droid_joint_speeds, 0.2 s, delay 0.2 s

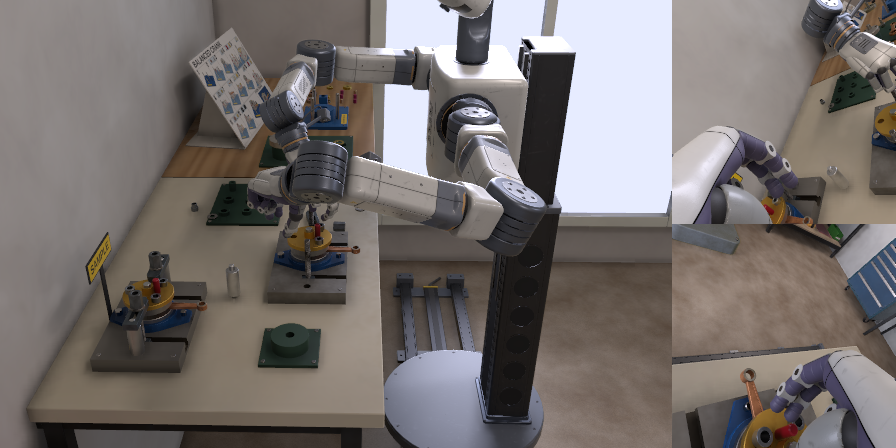R joints 96 -5 -93 80 126 -64 -57, 375 205 134, 2 1 -100, -70 72 0, 31, tips 15 24 124, 24 69 125, 6 70 125, -10 40 63, -21 39 57. L joints 93 95 -70 79 137 -89 -62, 417 527 282, 17 -26 -95, -53 79 -31, 31, tips 15 -24 124, 24 -70 126, 6 -70 125, -10 -40 65, -21 -39 59. Torso joints 649. Camera 279 1551 842, 4 -88 -48, -100 -4 -1

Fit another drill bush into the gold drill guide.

[0.46, 0.20, -0.42, 0.59, -0.48, 0.84, 1.59, 0.68, 0.000, 0.000, 0.000, 0.000, 0.000, 0.000, 0.000, 0.000, 0.000, 0.000, 0.000, 0.009, 0.000, 0.000, 0.000, 0.01, 0.00, 0.01, 0.00, -0.01, -0.01, 0.02, 0.67, 0.000, 0.000, 0.000, 0.000, 0.000, 0.000, 0.000, 0.000, 0.000, 0.000, 0.000, 0.000, 0.000, 0.000, 0.000, -0.006]
